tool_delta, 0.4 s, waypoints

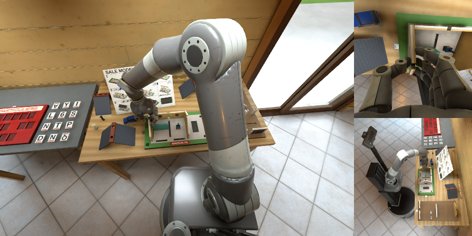R -159 679 437, 10 99 1, 99 -10 9, 4, tips 0 -15 175, 30 12 177, 0 12 178, -30 13 178. Base. Head 1 57. Camera 811, 0 83 55, 100 0 0

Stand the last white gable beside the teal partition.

R501499512500500500496t500524488i500485493m500484493r500487495 B500500500
